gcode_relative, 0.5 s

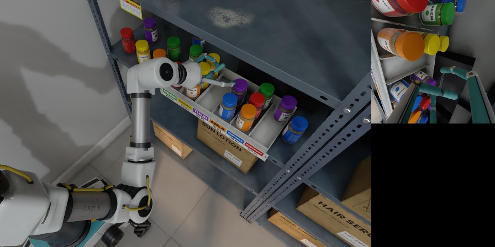R 722 -232 914, 80 -21 -57, 47 -38 80, 82, tips 0 54 154, 25 14 199, -52 30 200. Base. Camera 182 -520 1573, 40 33 -85, 63 -77 0

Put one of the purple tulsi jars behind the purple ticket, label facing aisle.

G91 G1 X25.0 Y-128.9 Z-5.7 A-0.4 B0.0 C22.2 S82.6
